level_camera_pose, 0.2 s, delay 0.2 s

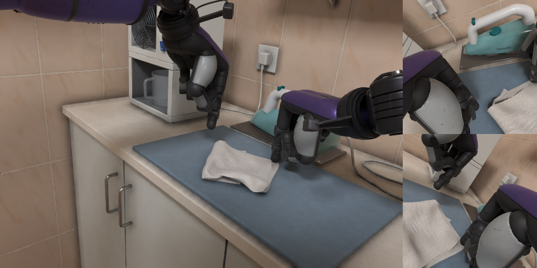R 209 331 731, -18 91 38, -18 -41 89, 0, tips 37 77 141, 31 81 217, 11 76 130, -17 70 116, -39 68 105. L 40 280 802, 8 99 -14, -43 -10 -90, 0, tips 36 -77 140, 30 -84 218, 11 -76 130, -18 -70 116, -39 -68 105. Camera 1204, 3 37 93, 100 -7 0
R552583433482591538482459589000t500500500i500500500m500500500r500500500l500500500 L510570451508599486457490410000t500500500i500500500m500500500r500500500l500500500

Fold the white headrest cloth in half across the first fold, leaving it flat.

R549583434482591538482459589000t501500500i500503501m500500501r500500501
